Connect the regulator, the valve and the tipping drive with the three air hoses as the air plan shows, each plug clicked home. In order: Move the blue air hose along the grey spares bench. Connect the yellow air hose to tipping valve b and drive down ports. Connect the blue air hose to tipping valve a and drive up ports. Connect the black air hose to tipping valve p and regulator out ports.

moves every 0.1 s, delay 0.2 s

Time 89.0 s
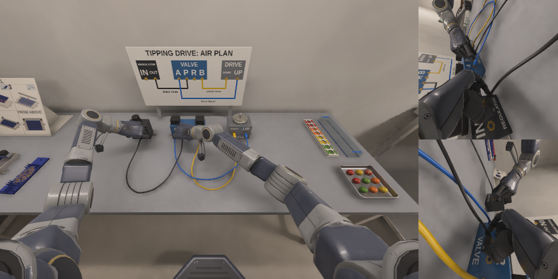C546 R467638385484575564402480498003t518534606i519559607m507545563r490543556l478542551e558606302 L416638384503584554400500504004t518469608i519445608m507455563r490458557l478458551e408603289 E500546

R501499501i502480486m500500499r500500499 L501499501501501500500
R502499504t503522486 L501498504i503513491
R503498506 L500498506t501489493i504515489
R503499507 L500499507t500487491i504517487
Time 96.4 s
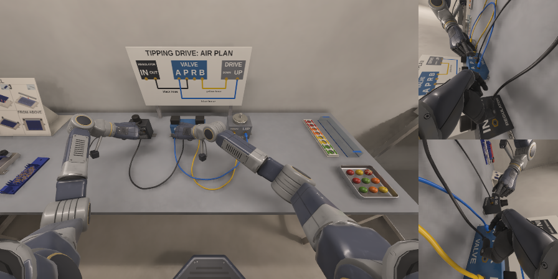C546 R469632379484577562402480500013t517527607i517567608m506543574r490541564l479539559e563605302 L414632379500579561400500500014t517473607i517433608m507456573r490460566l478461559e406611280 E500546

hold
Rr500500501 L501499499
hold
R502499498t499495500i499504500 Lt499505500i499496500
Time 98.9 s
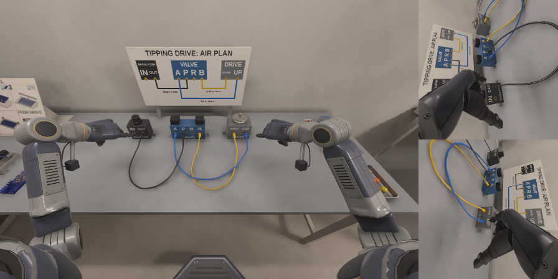C546 R566612355525583551411499545070t515488623i515601625m506544574r490540566l479539560e607610262 L405612355474582551411500454071t515512623i515394624m507457574r490460566l478461559e404619265 E500546

hold
hold
hold
hold
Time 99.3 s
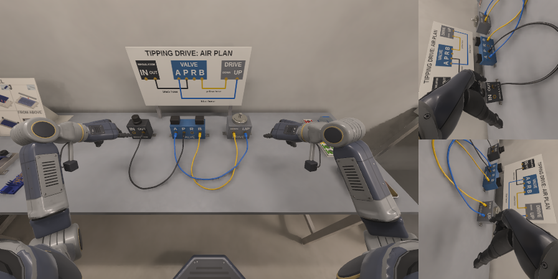C546 R571612354526583549412500547070t515488623i515601625m506544574r490540566l479539560e608610260 L404611354473582550412500452071t515512623i515394624m507457574r490460566l478461559e404619264 E500546

hold
R499499499
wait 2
R500500499
hold
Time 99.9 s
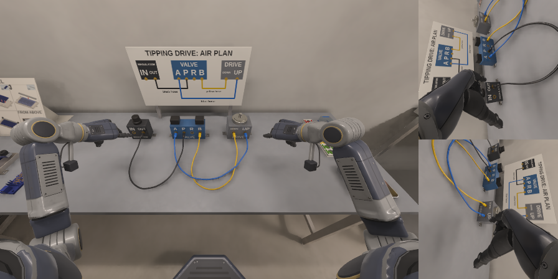C546 R571612354527583549412500548070t515488623i515601625m506544574r490540566l479539560e608610261 L405611354473582550412500452071t515512623i515394624m507457574r490460566l478461559e404619264 E500546

hold
hold
hold
hold
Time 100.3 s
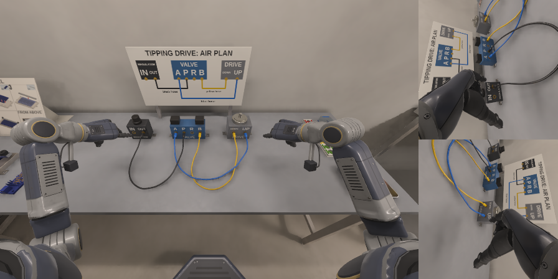C546 R571612354527583549412500548070t515488623i515601625m506544574r490540566l479539560e608610260 L405611354473582550412500452071t515512623i515394624m507457574r490460566l478461559e404619264 E500546

hold
hold
hold
hold
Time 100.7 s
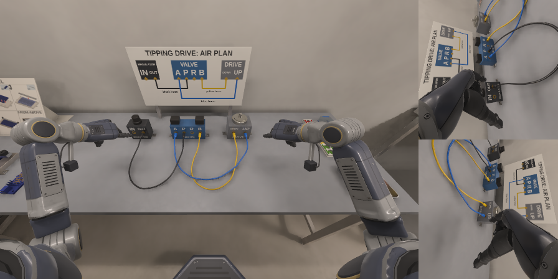C546 R571612354527583549412500548070t515488623i515601625m506544574r490540566l479539560e608610260 L405611354473582550412500452071t515512623i515394624m507457574r490460566l478461559e404619264 E500546

done
